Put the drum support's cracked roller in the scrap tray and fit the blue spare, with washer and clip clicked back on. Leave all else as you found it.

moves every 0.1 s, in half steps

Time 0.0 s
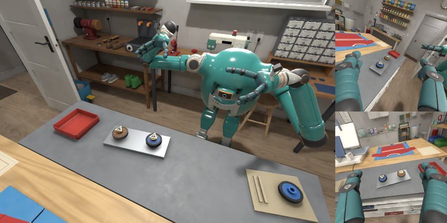C540 R482568434462528412410513542126t500425646i512574647m488574647e467610514 L563575378401507493491469594126t500575645i512426647m488426647e660633363

hold
R501492502 L501492502e510486500
R502474503498500501500e503478505 L502474503498500501500e526458502
R503456505e504460509 L503454505e535434505
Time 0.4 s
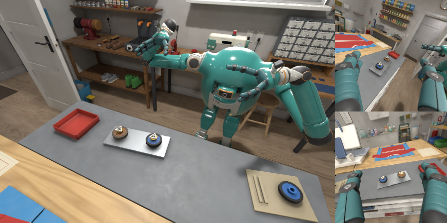C540 R483564434462527411410513542126t500425646i512574647m488574647e468608515 L564571379401507493491469595126t500575645i512426647m488426647e663628363

R502448506498500501500e506450513 L503446505498500501500e534428510
R501448504e508450514 L501448502e530432515
R499460498e509458516 L499462498e531442520
R498482494502500499500e510472515 L498482494502500499500e533458526
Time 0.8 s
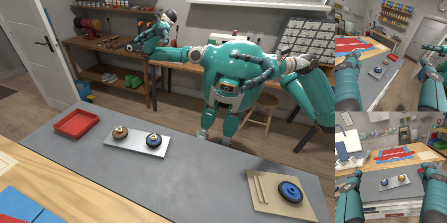C540 R483554435462527411410512542126t500425646i512574647m488574647e469597518 L564561379400506493491470595126t500575645i512426647m488426647e669614366

R496502491503500498500 L496504491503500498500e523482518
L497510492
R498508497
hold
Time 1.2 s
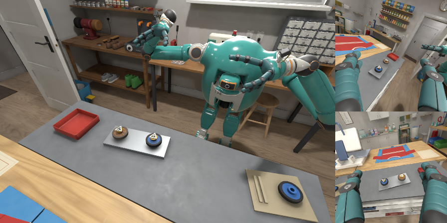C540 R482555434463528412410513542126t500425646i512574647m488574647e470596519 L563562378401507493491468594126t500575645i512426647m488426647e672612369

hold
hold
B500498500
R500498500 B501496501
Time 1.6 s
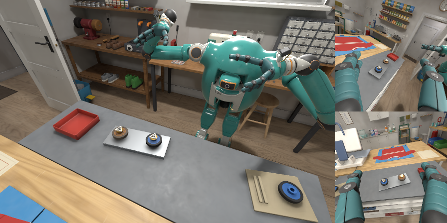C540 R482555434462528412410513542126t500425646i512574647m488574647e470596519 L563562378401507493491469595126t500575645i512426647m488426647e672612369

B502493501
B503489502
B504486502
B504483502
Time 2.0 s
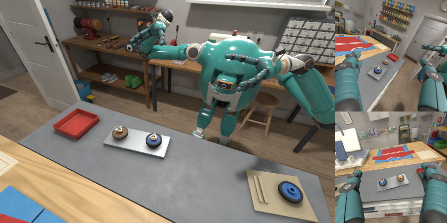C540 R477555434463528412410513542126t500425646i512574647m488574647e465596519 L559562379401507492490469594126t500575645i512426647m488426647e668611370

B505481503
B505479504
B506476504
B507473504
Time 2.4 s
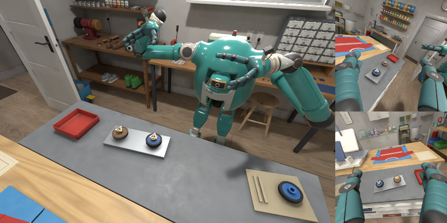C540 R468554435464528411410513541126t500425646i512574647m488574647e456596520 L550562381401507491489469594126t500575645i512426647m488426647e660611373

B508471504
B508469504
B508468505
B508466506
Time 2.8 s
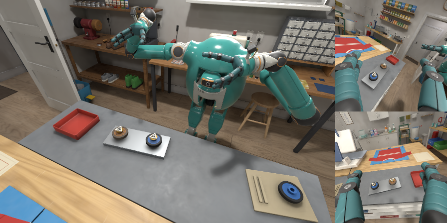C540 R455555436465528411409513539126t500425646i512574647m488574647e442596521 L538562383401507490488469594126t500575645i512426647m488426647e649611376

B509464506
B510463505
B510462505
B510461506
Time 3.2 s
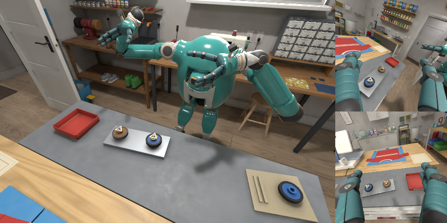C540 R440555437467528410408513538126t500425646i512574647m488574647e426596522 L523562386401507488486469594126t500575645i512426647m488426647e634611381

B510461506
B510461506
B510460506
B510460507
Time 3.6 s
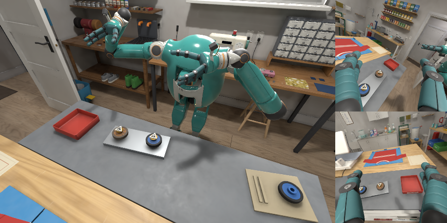C540 R423555438468528409408513536126t500425646i512574647m488574647e408596522 L508562388401507486485469594126t500575645i512426647m488426647e619611385

B510460506
B510461506
B510462506
B510463506
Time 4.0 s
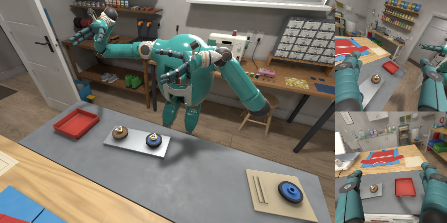C540 R407555439470528409407513534126t500425646i512574647m488574647e390596523 L493562390401507485483469593126t500575645i512426647m488426647e604611389

B510463505
B509465505
B508467505
B508469505
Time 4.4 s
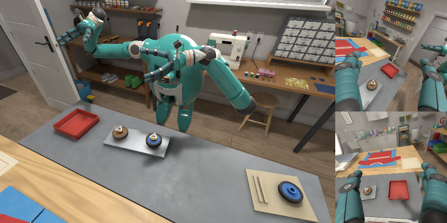C540 R393555439471528408406513533126t500425646i512574647m488574647e374596523 L479562392402507483482469593126t500575645i512426647m488426647e590611393

B508471505
B507473504
B506475504
B506477504
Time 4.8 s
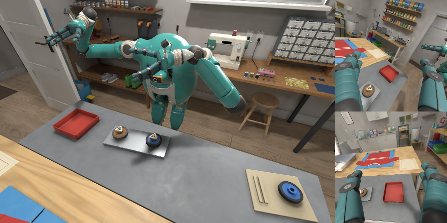C540 R382555439473528408406513532126t500425646i512574647m488574647e362596522 L469562393402507482480469593126t500575645i512426647m488426647e579611395

B505480503
B504482502
B504485502
B503488502
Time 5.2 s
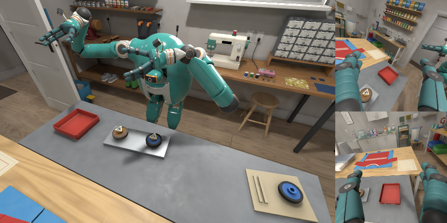C540 R375555439473528408406513531126t500425646i512574647m488574647e353596522 L462562394402507481480469593126t500575645i512426647m488426647e572611397

B502492502
B501495501
hold
hold
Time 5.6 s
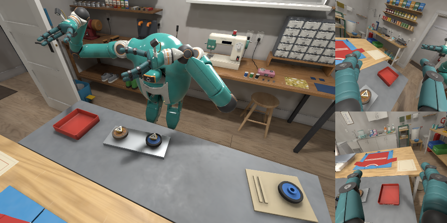C540 R373555439474528408406513531126t500425646i512574647m488574647e351596522 L461562394402507481479469593126t500575645i512426647m488426647e570611397

hold
hold
hold
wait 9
R504504495502496499500t500501500i500499500m500499500 L500504500500498497500t500498500i500502500m500502500
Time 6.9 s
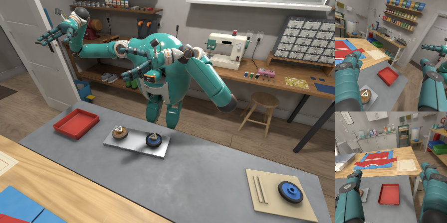C540 R373555439474528408406513531126t500425646i512574647m488574647e351596522 L461562394402508481479469593126t500575645i512426647m488426647e570611397

R508510487504492499500t500510500i500490500m500490500 L497508500499494496500t500490500i500510500m500510500
R514520478509484499500t500512500i500488500m500488500 L494512499499490491500t500488500i500512500m500512500
R518528470512478496500t500511499i500489499m500489499 L494518499498486487500t500489500i500511500m500511500
R523536460515474494500t500508499i500490499m500490499 L493524500496484481500t500492500i500511500m500511500
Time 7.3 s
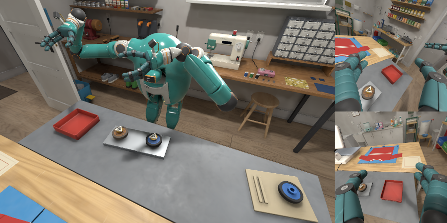C540 R377560434486536408403513519105t500438646i512560647m488560647e351597521 L460565394405515472469472591105t500562646i512439647m488439647e569609396

R528540453518470495500t500506500i500489500m500489500 L492528499495482479500t500494500i500504500m500504500
R533542450519468496500t500506500i500488500m500488500 L490530497495480479500t500495500i500504500m500504500
R535546449521470495500t500506500i500488499m500488499 L492532496495480479500t500501500i500503500m500503500
R538548449523472494500t500507500i500488494m500488494 L492534496495480479500t500486501i500516500m500516500
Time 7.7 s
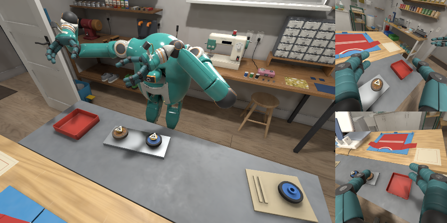C540 R385570423508550414401515500083t500446646i512546646m488546646e350594518 L458572392413527458453481586095t500558646i512446647m488446647e565602393

R542548448524472493500t500508500i500487488m500487488 L494534495494480477500t500498500i500501500m500501500
R545550446526474492500t500509499i500487486m500487486e498470452 L494536492492480479500t500487500i500509500m500509500
R547552445527476493500t500509496i500489490m500489490e501484428 L495540489492482479500t500505499i500494500m500494500
R550556443528478495500t500509492i500491495m500491495e506500408 L496544488491484477500t500505499
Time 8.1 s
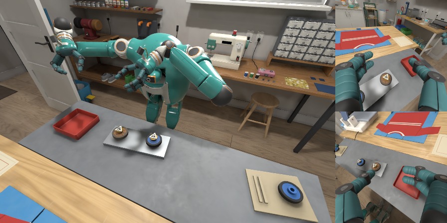C540 R395581411525565428403521485055t500457643i512529631m488529631e350588508 L457581390426538445439495579083t500551646i512450647m488450647e559597391

R555556442529478497500t500510488i500498498m500498498 L498544487491484477500
R560558443533480499500t500512488i500497500m500497500 L500550483491486477500i500497499m500497499
R563560444533484501500t500510492i500498500m500498500 L502554479488488476500
R567560446533488506500t500507496 L508558473487492475500
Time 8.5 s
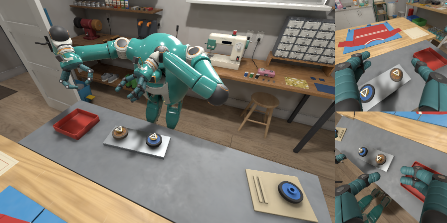C540 R408594400534579450406526478038t500471630i512526631m488526631e355590485 L458592386439544435432513572092t500555646i512446647m488446647e554595390

R568560447535490507500t500498503i500497499m500497499 L513562469490498475500
R572558449532490511500t500505501i500491497m500491497 L518566463491504477500
R573558451530492515500t500501499i500501500m500501500 L520566459492508479500
R574556456530494518500t500503498i500502501m500502501 L526564457495514479500
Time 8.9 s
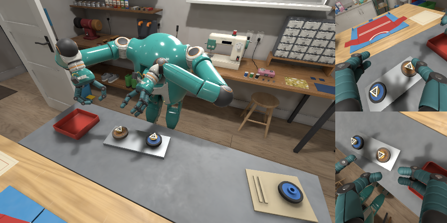C540 R423607389529592473405523477032t500473630i512522630m488522630e367590461 L462606378445550434438529573092t500555646i512446646m488446646e560598392

R572554459528494522500 L528558456499520481500
R571552462526494526500 L531552457504522485500
R569550466524494527500i500501500m500501500e592474428 L529546458506524488500
R561542472518494526500e583466444 L527538462508522490500
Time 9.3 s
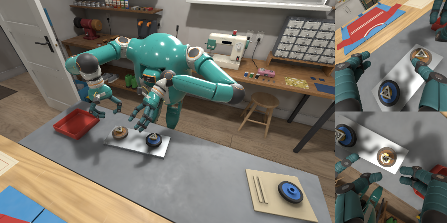C540 R438618382511599493403509476034t500474630i512525631m488525631e386586444 L468617369441559445455533583092t500555646i512446646m488446646e575599396

R551534479513494522500e575474454 L523530469507520493500
R537526486510496518500e557484470 L515520480505514494500
R523516491507498510500e539488482 L510510486503508498500
R509506496e517490493 L504504495502504499500
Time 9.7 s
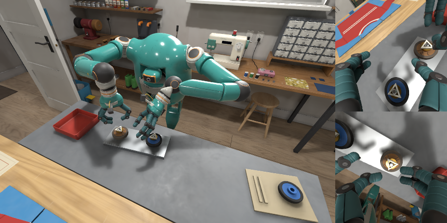C540 R445623379500600500403500474034t500474630i512525631m488525631e399582437 L471621365438562452464531588092t500555646i512446646m488446646e581597399

R502502499e503498498 L500502500
R500500500498500501500
hold
hold
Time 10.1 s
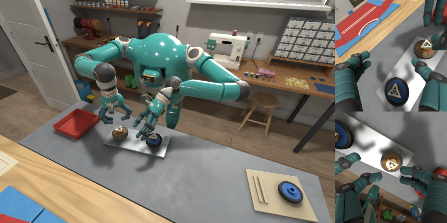C540 R445623379500600500403499474034t500474630i512525631m488525631e400581436 L471621365438563453464531588092t500555646i512446646m488446646e581597399

hold
hold
R499504498t500502499i500499500m500499500 L499508498
R499506498t500509496i500493497m500493497 L496518498
R500510500t500503499i500498500m500498500 L493532497
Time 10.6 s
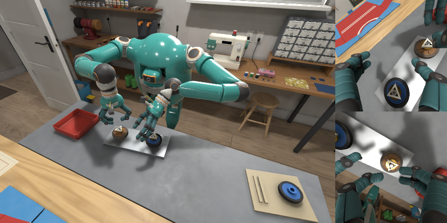C540 R445624379500600500403500474026t500478628i512522629m488522629e400582436 L470624364438563453464531588092t500555646i512446646m488446646e581598399

R500514500t500508497i500493498m500493498 L492544496
R499518498t500499502i500500502m500500502 L489556495
R497520500502500499500t500502499i500497499m500497499 L489560495
R497522500t500497502i500502501m500502501 L490558497
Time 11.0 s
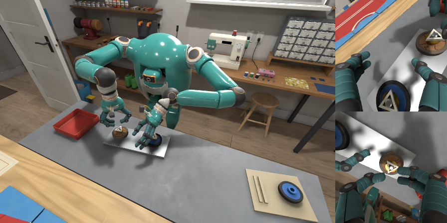C540 R444628379500600500403500474021t500481628i512519630m488519630e399584437 L468635363438563453464531588092t500555646i512446646m488446646e579605400

R497522500 L493554497
R499520498 L496546498
R500516500 L496536498
R500512500 L500532500
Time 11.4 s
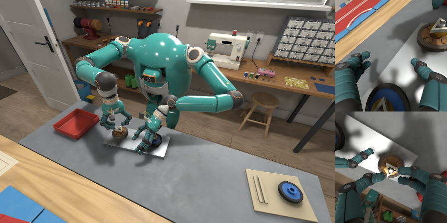C540 R444631379500600500403500474025t500478629i512521630m488521630e399586437 L467642363437562453464530588090t500553645i512446646m488446646e578610401

R499508498 L502538499
L504542495t500504500
R499502496 L504542492t500506500
L504542492t500508500
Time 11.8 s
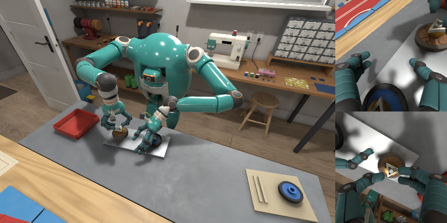C540 R444632379500600500403500474025t500478629i512521630m488521630e399587437 L466643364435561455464527589087t500550645i512446646m488446646e579611401

Lt500509500
Lt500510501
Lt500511501
R497498495 Lt500512501
Lt500513500
Lt500514500
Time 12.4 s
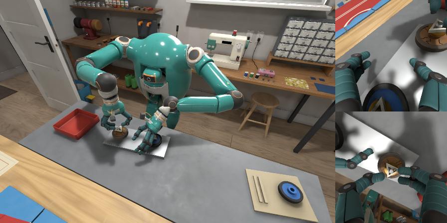C540 R444632379500600500403500474025t500478629i512521630m488521630e399587437 L466643364434561455464526589088t500551646i512446646m488446646e579611401

Lt500514500
Lt500515499
Lt500515499
R497500495 Lt500516499
R497500492
R497500492 Lt500516498
